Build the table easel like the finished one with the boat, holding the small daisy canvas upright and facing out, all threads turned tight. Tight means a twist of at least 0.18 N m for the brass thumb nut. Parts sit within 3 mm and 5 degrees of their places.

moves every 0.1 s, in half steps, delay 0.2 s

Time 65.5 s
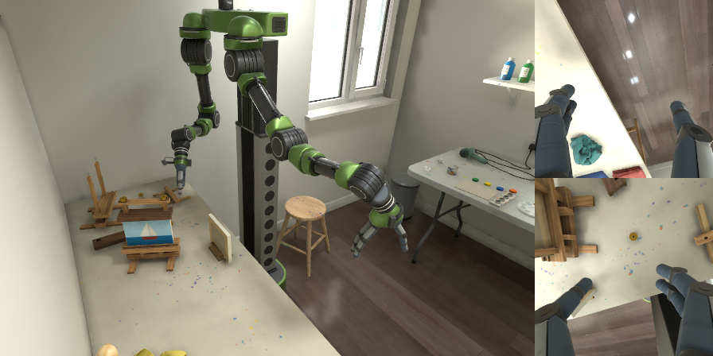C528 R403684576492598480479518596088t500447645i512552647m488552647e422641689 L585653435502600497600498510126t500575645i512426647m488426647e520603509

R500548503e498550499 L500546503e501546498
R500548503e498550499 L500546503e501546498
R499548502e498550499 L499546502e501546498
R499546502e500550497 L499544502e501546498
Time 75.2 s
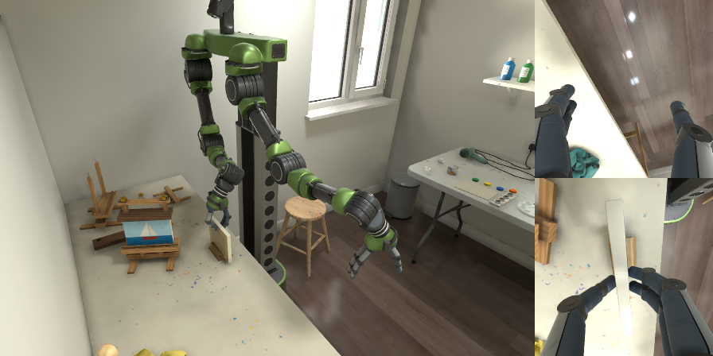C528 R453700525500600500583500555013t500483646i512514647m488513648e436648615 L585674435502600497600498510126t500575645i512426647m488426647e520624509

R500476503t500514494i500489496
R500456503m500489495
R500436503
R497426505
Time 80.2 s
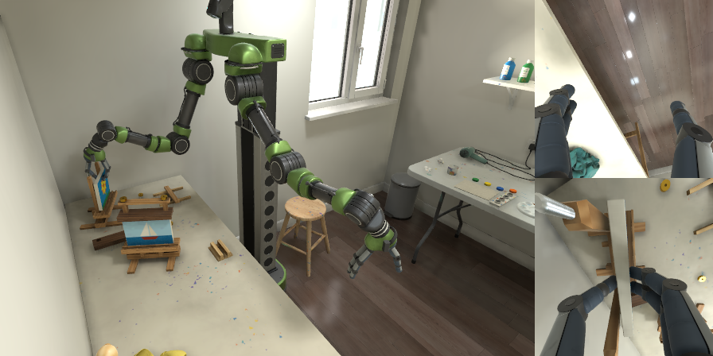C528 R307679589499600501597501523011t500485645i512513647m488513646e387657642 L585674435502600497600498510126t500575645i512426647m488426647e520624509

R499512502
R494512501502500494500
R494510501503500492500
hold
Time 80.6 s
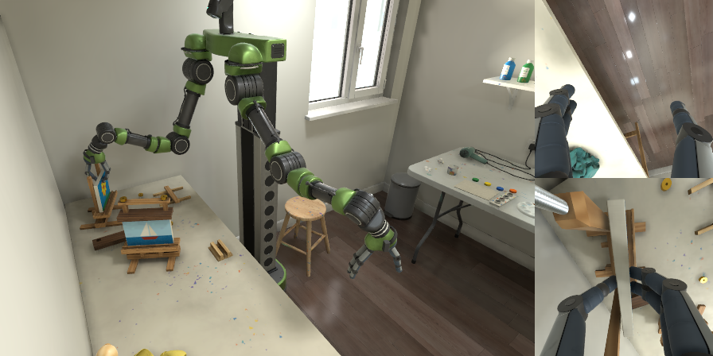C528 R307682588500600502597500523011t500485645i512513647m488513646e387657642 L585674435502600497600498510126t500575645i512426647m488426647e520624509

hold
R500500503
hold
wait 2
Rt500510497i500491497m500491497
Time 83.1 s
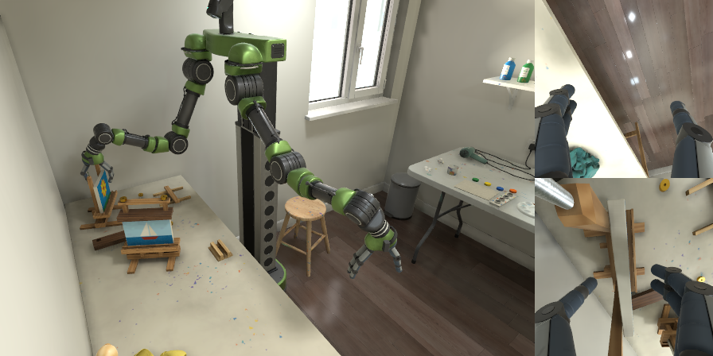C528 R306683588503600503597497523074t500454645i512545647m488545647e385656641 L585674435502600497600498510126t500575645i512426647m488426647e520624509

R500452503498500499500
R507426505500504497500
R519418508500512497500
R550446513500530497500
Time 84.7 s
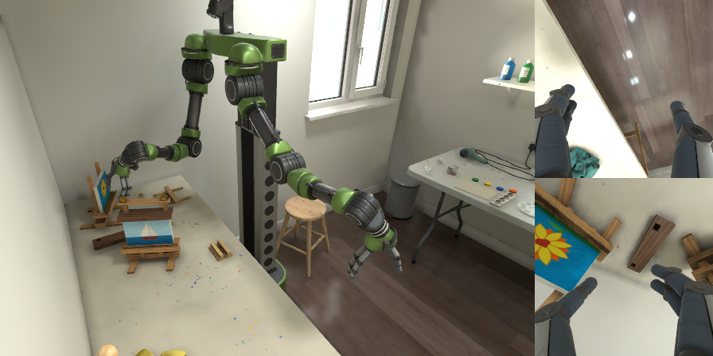C528 R336685559466593484581520445074t500454645i512545647m488545647e403659636 L585674435502600497600498510126t500575645i512426647m488426647e520624509

R518618457473546493500
R514610466476538493500
R512598476480530493500
R508578489486518495500
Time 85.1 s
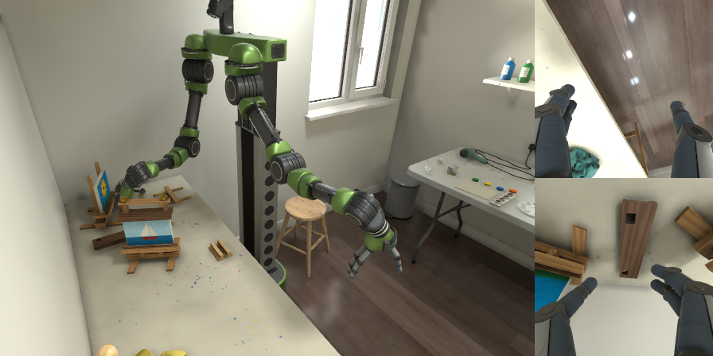C528 R340706550463591480562507422074t500454645i512545647m488545647e403656629 L585674435502600497599498510126t500575645i512426647m488426647e520624509

R503556495
R503532500
hold
hold
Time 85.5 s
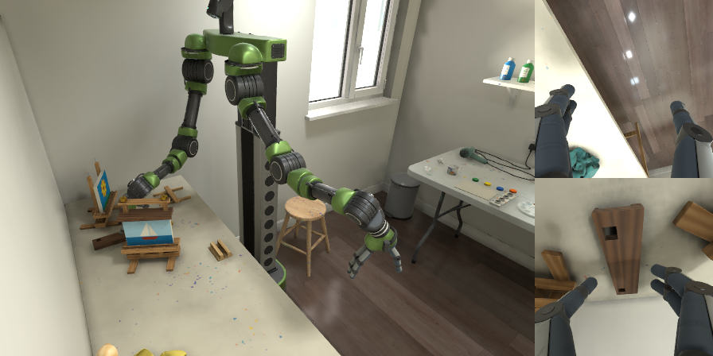C528 R341720547463590477553500415074t500454645i512545647m488545647e401654625 L585674435502600497600498510126t500575645i512426647m488426647e520624509

hold
R500512503t500502500i500498500m500498500
R500526503500502500500t500504500m500497500
R500538503t500502500m500498500
R500540503t500505500i500496500m500496500
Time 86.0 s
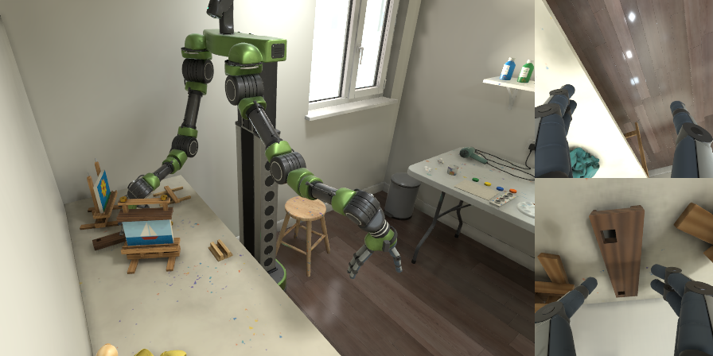C528 R341721547463590477553500415074t500454645i512545647m488545647e401654625 L585674435502600497600498510126t500575645i512426647m488426647e520624509

R500538503t500499500i500499500m500500499
R500532503t500499500
R500518503m500501500
R500508503
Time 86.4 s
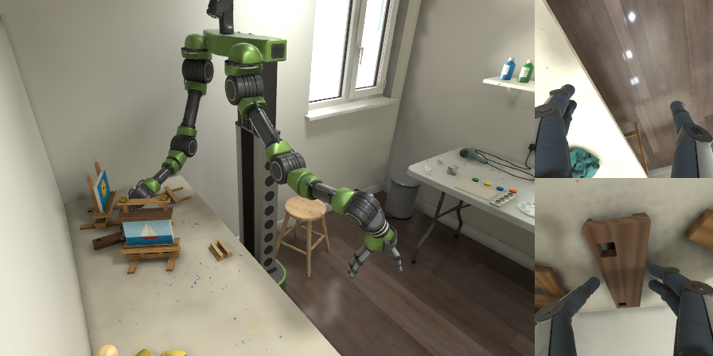C528 R341728547463590477552500415067t500458645i512542647m488542647e400653622 L585674435502600497600498510126t500575645i512426647m488426647e520624509

hold
Ri500502500
hold
Rt500504500i500496500m500496500
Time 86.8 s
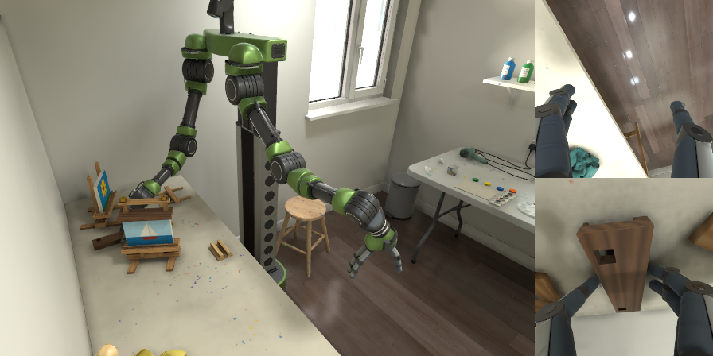C528 R341730547463590476552499415069t500456645i512542646m488543647e400652622 L585674435502600497600498510126t500575645i512426647m488426647e520624509

Rt500505500i500495501m500495500
Rt500505500m500495500
R501504506t500505500i500495501m500495500
Rt500505500i500495501m500495500
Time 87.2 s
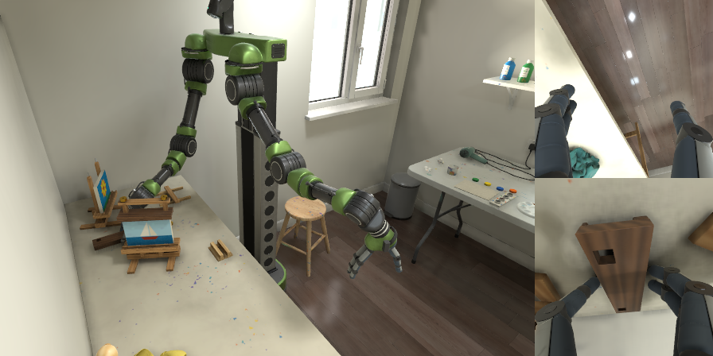C528 R341730547463590476552499415065t500459645i512541646m488540647e400652622 L585674435502600497600498510126t500575645i512426647m488426647e520624509

Rt500501500m500495500
Rt500499500i500499500m500495500
Rt500504499i500497500m500497499
Rt500512498i500492500m500494499
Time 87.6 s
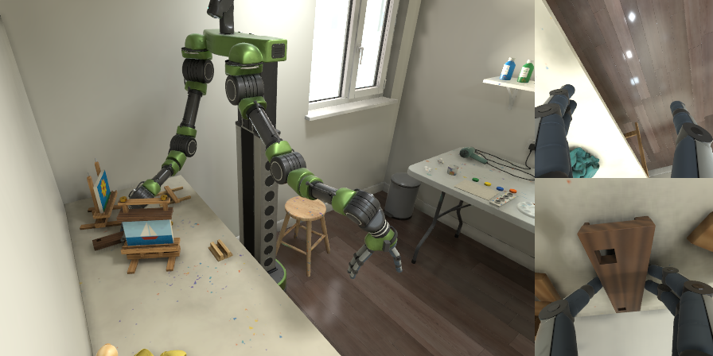C528 R341730546464590476552498415058t500463646i512540646m488535647e400652622 L585674435502600497599498510126t500575645i512426647m488426647e520624509

Rt500519496i500486499m500489498
R501502506t500518496i500484498m500486497
R501484506i500484498m500481496
R500460507m500480496
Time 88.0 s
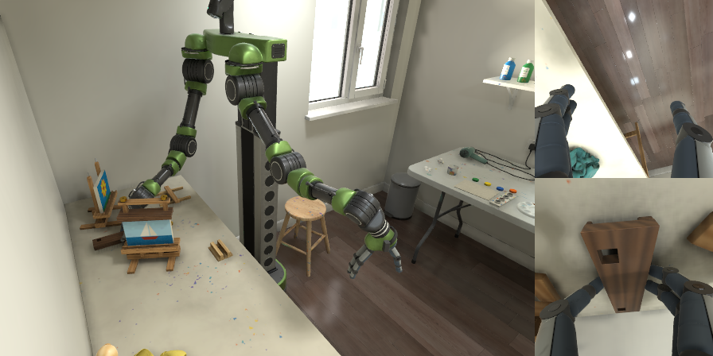C528 R341730546464590476552498415053t500467645i512539646m488536647e400652622 L585674435502600497600498510126t500575645i512426647m488426647e520624509

R500432507500498503500t500516496i500487498
R504414512499496504500
R506402526498492506500
R509394540497486508500
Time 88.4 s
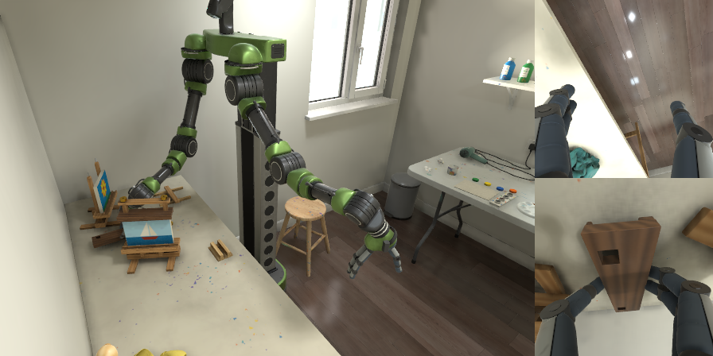C528 R341725547463590477553499415051t500467645i512536646m488535647e401653624 L584674435502600497600498510126t500575645i512426647m488426647e520624509

R508388555496482509500
R507388563495476511500
R501386569494472513500
R494388571495468511500
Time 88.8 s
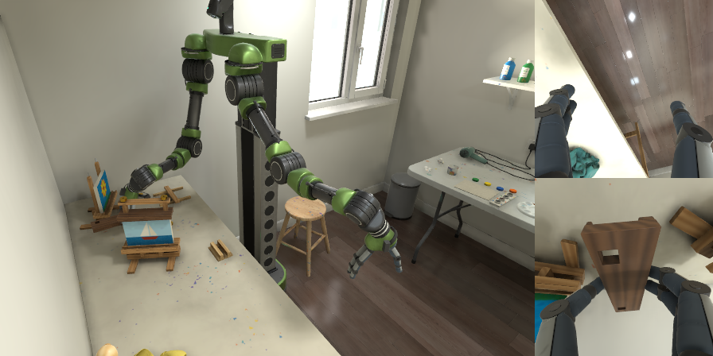C528 R342706553462588472559500419051t500467645i512536646m488535647e405659635 L585674435502600497600498510126t500575645i512426647m488426647e520624509

R486388573495466511500
R477392574496462509500
R467396575495456507500
R454402576498450503500
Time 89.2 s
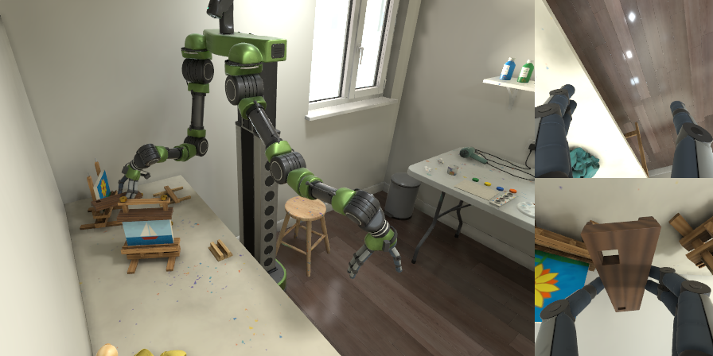C528 R342686565462585462573502432051t500467645i512536646m488535647e410663650 L585674435502600497600498510126t500575645i512426647m488426647e520624509

R439412577499444502500
R426422575502438501500
R415428572503436500500
R407430567506436499500
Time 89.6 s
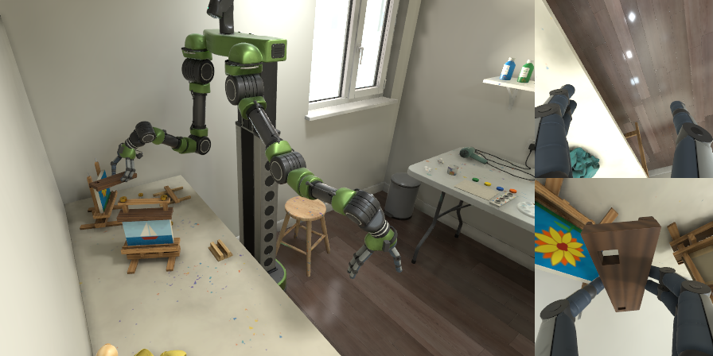C528 R335669577474583451590502456051t500467645i512536646m488535647e410664657 L585674435502600497600498510126t500575645i512426647m488426647e520624509

R403432559510436497500
R400436552514440498500
R406452537517450497500
R420476524518462498500
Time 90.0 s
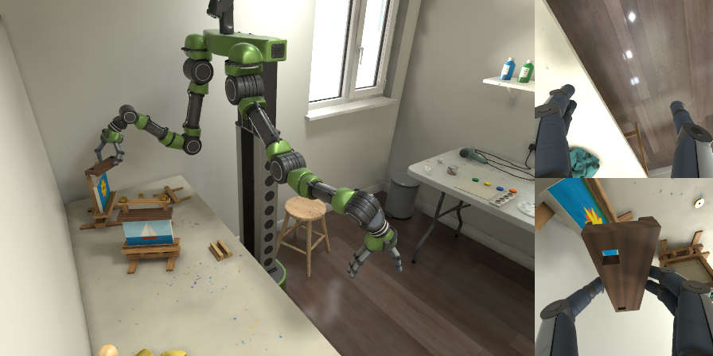C528 R319657589496585448600502494051t500467645i512536646m488535647e397662653 L585674435502600497600498510126t500575645i512426647m488426647e520624508

R448506512513476499500
R475524507
R495524504
R500512503
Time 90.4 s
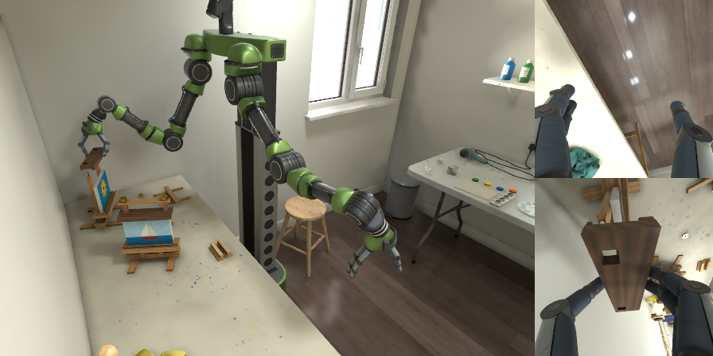C528 R304652594510590458598499520051t500467645i512536646m488535647e378655649 L584674435502600497599498510126t500575645i512426647m488426647e520624508

R500502503
R500500503500500500500
hold
R500500503
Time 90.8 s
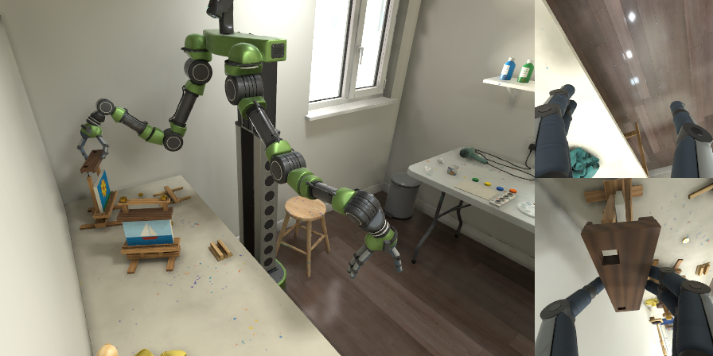C528 R304655594510590458598499522051t500467645i512536646m488535647e379655649 L585674435502600497599498510126t500575645i512426647m488426647e520624509

R497506505497496498500
R494516508495494497500
R493530510495494497500
R497540508497496498500
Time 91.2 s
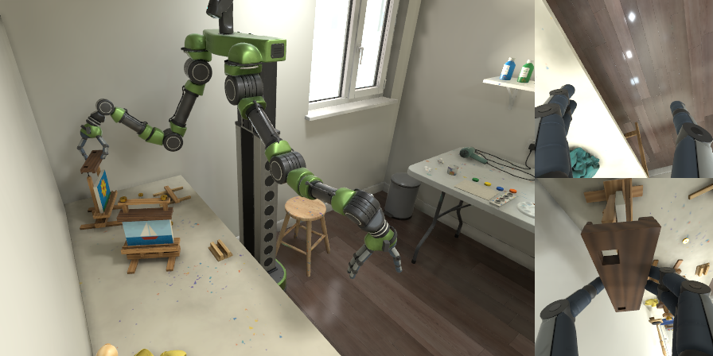C528 R303656594511590458597499522051t500467645i512536646m488535647e379655649 L585674435502600497600498510126t500575645i512426647m488426647e520624508

R499546504
R500548503
R500546503
R500546503
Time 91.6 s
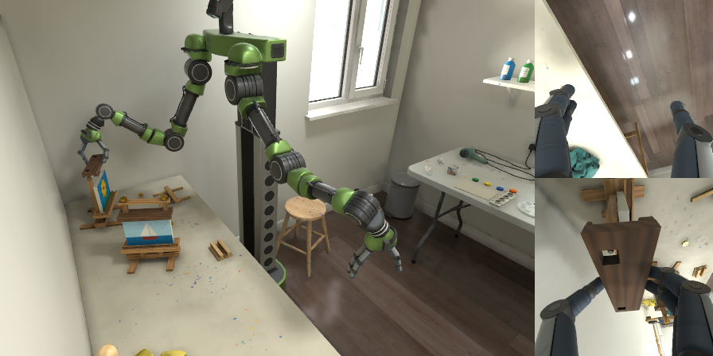C528 R302661595514589457597497525051t500467645i512536646m488535647e380656651 L585674435502600497599498510126t500575645i512426647m488426647e520624509

R502542504
R500538503
R500530503
R500526503
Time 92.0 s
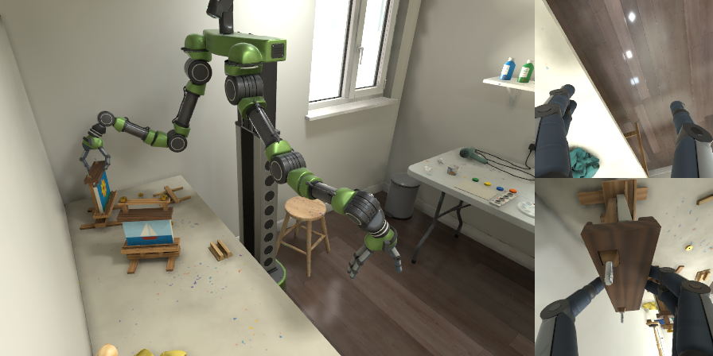C528 R303671595514589457597497525051t500467645i512536646m488535647e384658653 L585674435502600497599498510126t500575645i512426647m488426647e520624508

R500520503
R500518503
R500512503
hold
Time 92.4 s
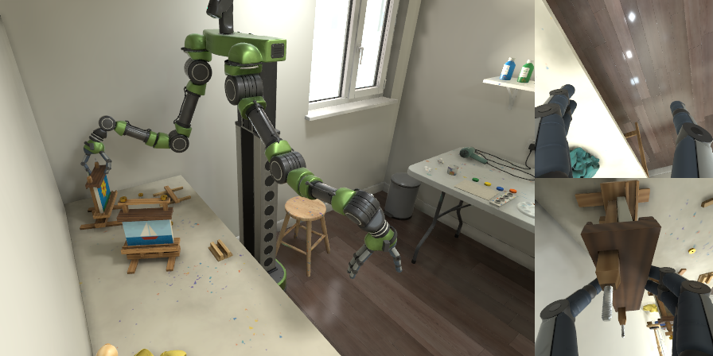C528 R302676595514589457597497525051t500467645i512536646m488535647e386659653 L585674435502600497600498510126t500575645i512426647m488426647e520624508

R502502504
hold
hold
Rt500508499i500494500m500490499
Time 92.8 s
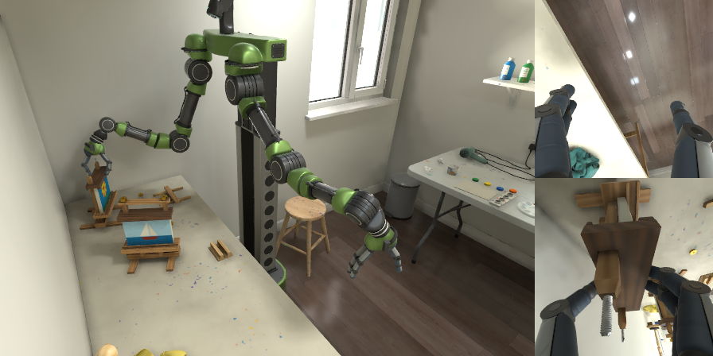C528 R303677595514589457597498525051t500467645i512536646m488535647e386659654 L585674435502600497600498510126t500575645i512426647m488426647e520624508

Rt500499500i500499500m500499500
R500500503t500499500i500502500m500502500
Rt500498500i500503500m500503500
R500498503t500497500i500504500m500504500
R502492501t500491500i500508500m500508500
R502472501t500489500
R506454502
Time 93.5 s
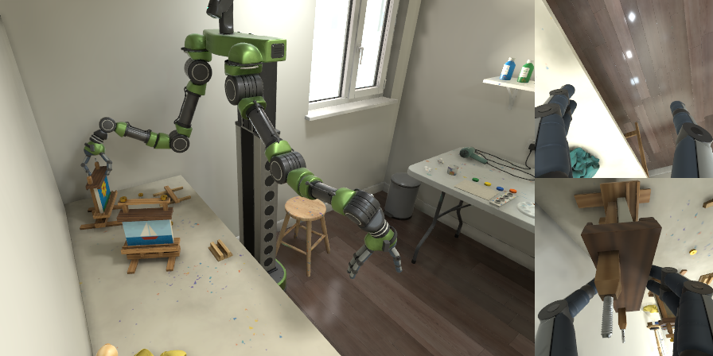C528 R302677595514589457597497525059t500463645i512540646m488539647e386659654 L585674435502600497600498510126t500575645i512426647m488426647e520624508

R531446497499498512500
R562456492500496524500t500499501
R595486483500492539500
R614516477498490548500
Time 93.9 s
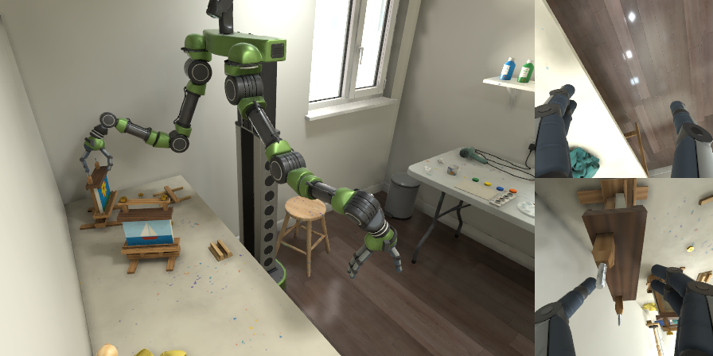C528 R305670594511589457597501526074t500454645i512545646m488545647e386659653 L585674435502600497599498510126t500575645i512426647m488426647e520624508

R623538474497486549500
R624548472499484550500
R619554469500478549500
R612558466501476547500
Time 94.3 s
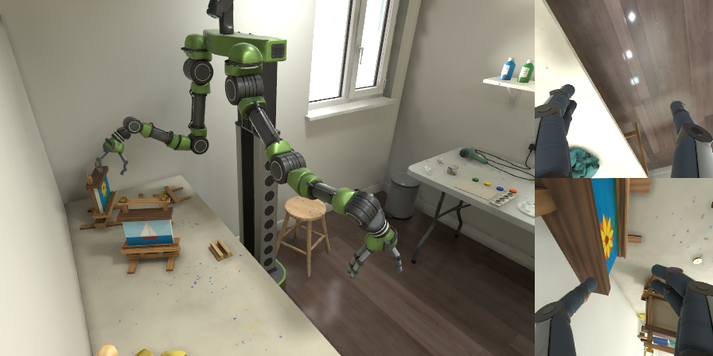C528 R324672589488589456591528532074t500454646i512546646m488545647e409664661 L585674435502600497599498510126t500575645i512426647m488426647e520624509

R597558466501474540500
R583556468502474536500
R563546473502478526500
R544536479502482518500
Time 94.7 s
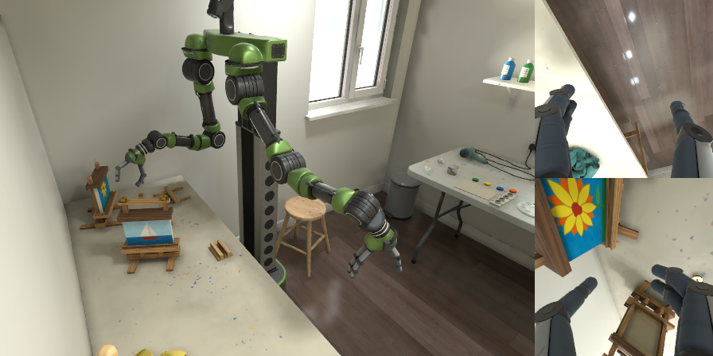C528 R341681584471585455576549543074t500454646i512546646m488545647e428663678 L585674435502600497600498510126t500575645i512426647m488426647e520624509

R524520487
hold
R502502501500498500500
hold
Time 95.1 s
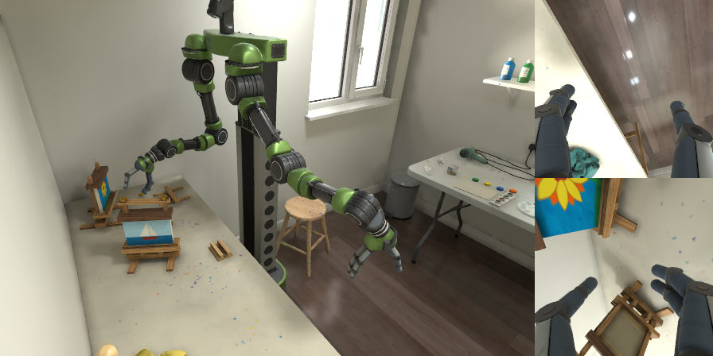C528 R351688579465581453563558552074t500454646i512546646m488545647e430662685 L585674435502600497600498510126t500575645i512426647m488426647e520624508

hold
hold
hold
R499492502e498494499 L500490503e501490498
R499480502e498480499 L500478503e501478498
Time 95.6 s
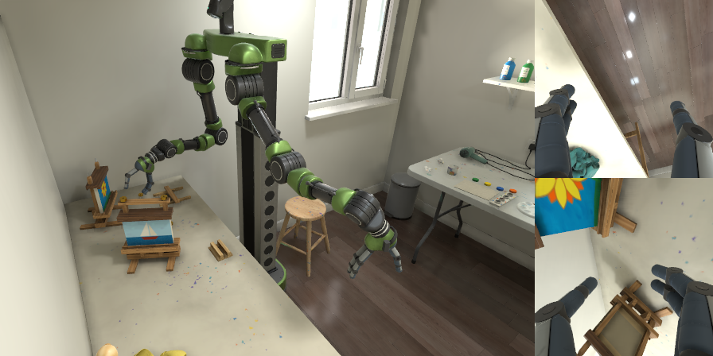C528 R351688579466581453563557552074t500454646i512546646m488545647e431662685 L585674435502600497600498510126t500575645i512426647m488426647e520624508

R500464503e500464500 L500462503e501462498
R500450503e500454500 L499448504e501452498
R500438503e498450499 L499436504e501446498
R500440503e498450499 L498438503e501446498
